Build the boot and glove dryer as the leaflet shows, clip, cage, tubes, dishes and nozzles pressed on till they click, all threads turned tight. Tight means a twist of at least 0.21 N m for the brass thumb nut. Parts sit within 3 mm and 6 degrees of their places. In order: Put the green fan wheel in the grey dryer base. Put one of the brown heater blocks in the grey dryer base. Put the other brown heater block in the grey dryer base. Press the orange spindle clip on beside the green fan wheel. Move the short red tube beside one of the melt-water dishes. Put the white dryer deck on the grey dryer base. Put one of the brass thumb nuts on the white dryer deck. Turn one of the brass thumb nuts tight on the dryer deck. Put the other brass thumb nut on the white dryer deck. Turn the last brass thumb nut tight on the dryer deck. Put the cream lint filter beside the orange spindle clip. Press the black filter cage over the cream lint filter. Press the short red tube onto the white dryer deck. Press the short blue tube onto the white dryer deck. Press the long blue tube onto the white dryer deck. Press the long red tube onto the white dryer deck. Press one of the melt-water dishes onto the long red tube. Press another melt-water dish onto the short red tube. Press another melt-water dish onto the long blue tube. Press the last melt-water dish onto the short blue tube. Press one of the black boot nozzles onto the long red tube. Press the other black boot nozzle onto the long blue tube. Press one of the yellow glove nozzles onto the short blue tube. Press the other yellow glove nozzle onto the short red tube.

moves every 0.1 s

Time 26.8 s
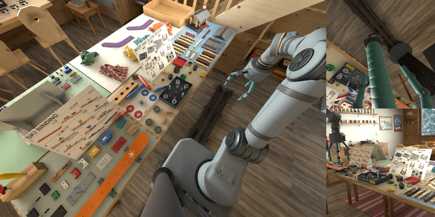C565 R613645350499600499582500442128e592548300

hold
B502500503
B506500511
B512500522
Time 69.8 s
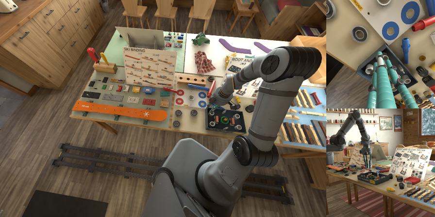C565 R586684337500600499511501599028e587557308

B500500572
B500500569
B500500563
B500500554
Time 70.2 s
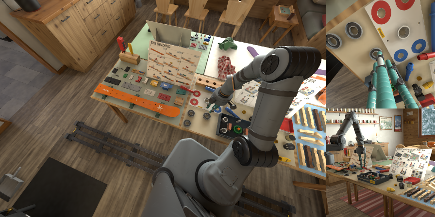C565 R586684337500600499511501599028e587557308

B500500544
B500500532
B500500519
hold
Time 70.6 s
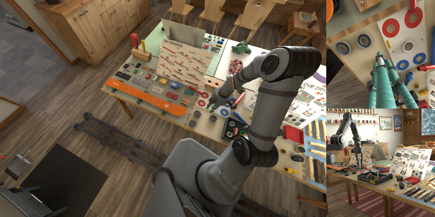C565 R586684337500600499512501599028e585557309

hold
R498501510500497500526 B500500500
R495503521500494500500
R492504533500490500500
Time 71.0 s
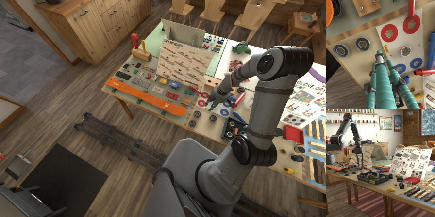C565 R584685343500600499505501600040e584559312

R491505541500488500500
R491506545500487500500
R491506546501487500500
R490505546501487500500
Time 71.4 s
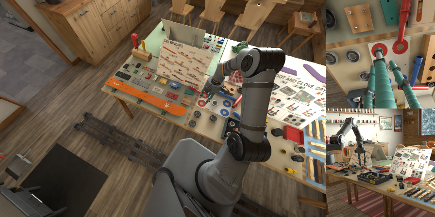C565 R580687363500600498485502599054e580568322

R490505546501486500500
R490505545501487500500
R492505541501488500500
R494504532502491500500
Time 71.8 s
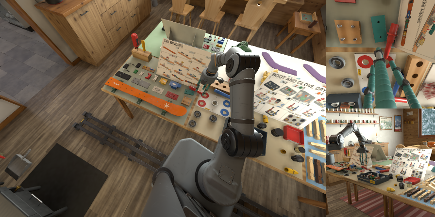C565 R575689381499600498466502594054e576580333

R496503522502494500500
R498501511
hold
R500499501
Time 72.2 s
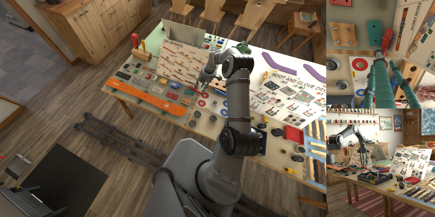C565 R574690385499600499463501593054e574584336

hold
R500500501500499499484
R500500504496497495500
R500500507493496491500
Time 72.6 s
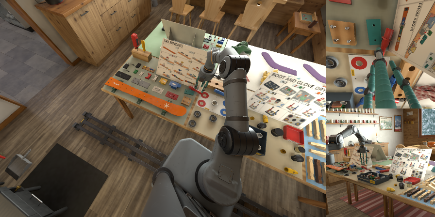C565 R574690387504600495460506591054e572586337

R500508506495497492500
R501518503498498495500
R503524500
R504525499500500500500
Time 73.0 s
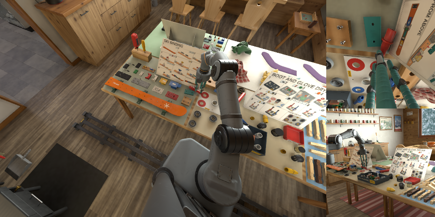C565 R575698387510599492458512590038e567595341

R502522499
R502520499
R502512501500500500476
hold
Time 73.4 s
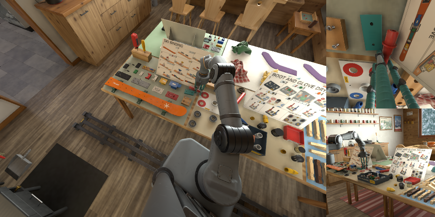C565 R576704387510599491458512590036e568600342

R500499500
hold
hold
hold
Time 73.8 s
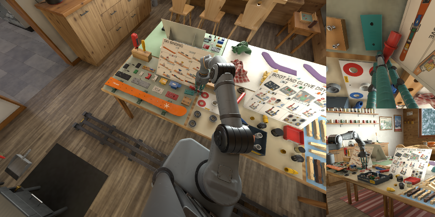C565 R576704387510599491458512590029e568600342

hold
hold
R500494500
R500482500
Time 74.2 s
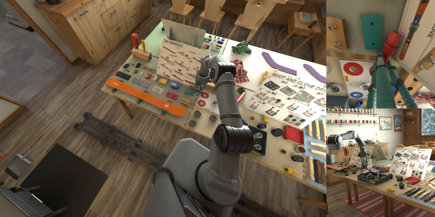C565 R576702387510599492458512590029e568599342

R500468499
R500456498
R500454494
R502462484
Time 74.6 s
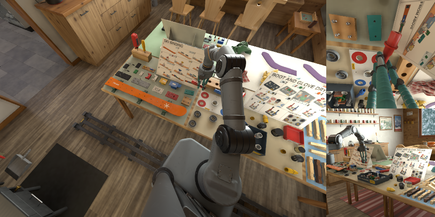C565 R576684385510599492458511590029e569586338

R504478471500500500500
R506496458
R507507450499500501500
R507511448499500502500
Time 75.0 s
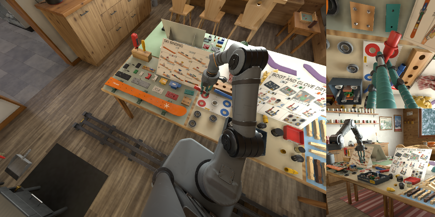C565 R579682367510599493458510590029e573571328

R506511448
R506511448
R506512448500500501500
R507512448
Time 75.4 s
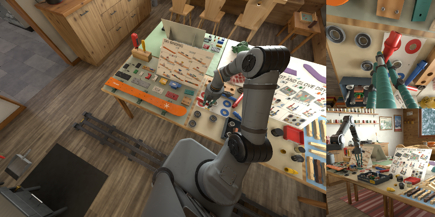C565 R582688344509599495458509590029e577563318

R507511448499500501500
R507511448499500502500
R507512449
R507512449
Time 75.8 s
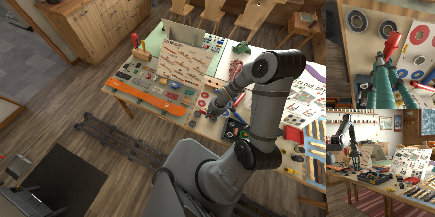C565 R586693321508600495458508590029e581561311

R506512449500501501500
R505512451
R504514460500500502500
R502517476
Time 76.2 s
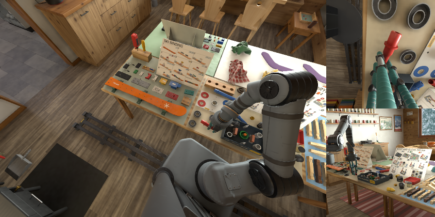C565 R588698303506600496458507591029e584565297

R501518490
R501516498
R501511500
hold
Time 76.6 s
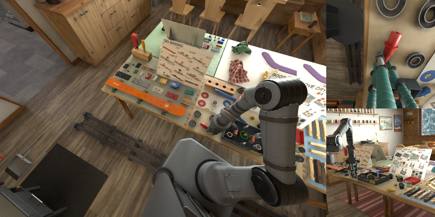C565 R588704301506600495458507590029e585572295

hold
R500501501
hold
R500500501500500500519
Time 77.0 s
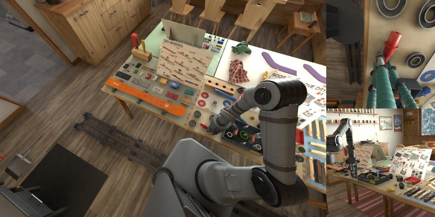C565 R588704301506600495458507590029e585572295

hold
hold
hold
hold
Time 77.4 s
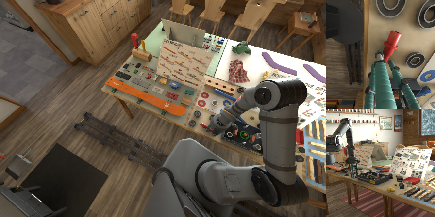C565 R588704301506600495458507590047e585572295

hold
R500495500
R500484500
R500471501500501500500
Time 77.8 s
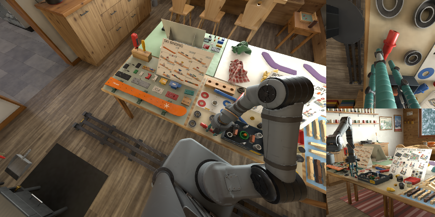C565 R588699301506600495458507591048e585569295

R502462505500502500500
R504466513500506500516e503467504
R507480524500512500500e506483507
R510493531500516500500e509498509
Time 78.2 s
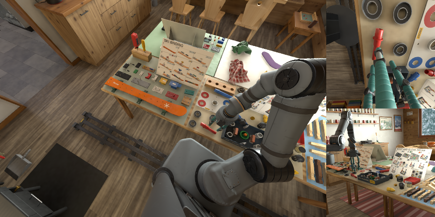C565 R591687309505600495470506595059e588556296

R511500534501518500500e509507512
R511503534502518500500e508510515
R511504534502517500500e508510515
R511504535502517500500
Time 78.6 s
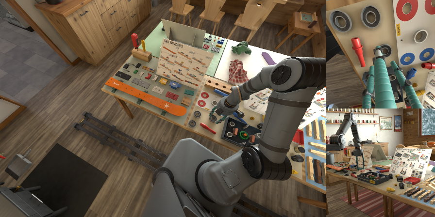C565 R595689324503600496497504600064e592560302

R512504534502517500500
R511504534502517500500
R511504534502517500500
R511504535502517500500
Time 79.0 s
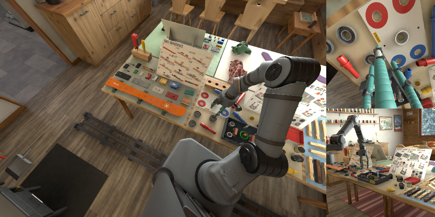C565 R600691339501600497524503597064e595566310

R511504535502517500500
R511504534502517500500
R511504534502517500500
R509504531501516500500
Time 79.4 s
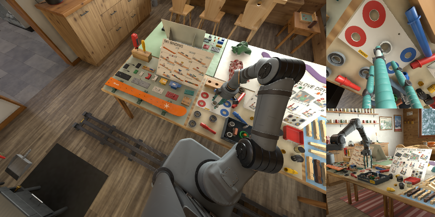C565 R604693354500600498549502587064e597573317

R507503524501513500500
R505502516502508500500
hold
hold
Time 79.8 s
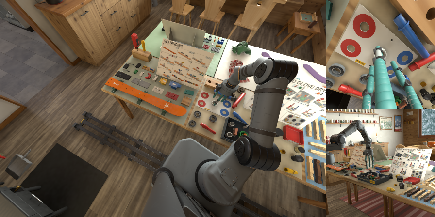C565 R606694360500600499557501582064e598577321

R500499500
hold
R500506500
R500517500
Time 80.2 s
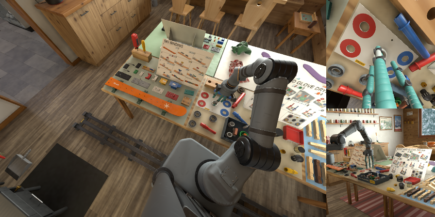C565 R606695360500600499557501582064e598577321

R501523501
R501523501
R500516500
R500507499
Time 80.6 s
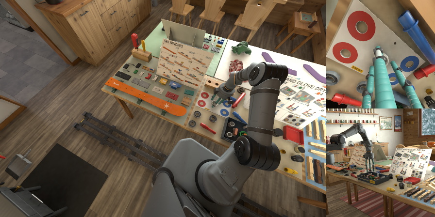C565 R606704360500600499557501582064e598584324

hold
hold
R500500500500500500466
hold
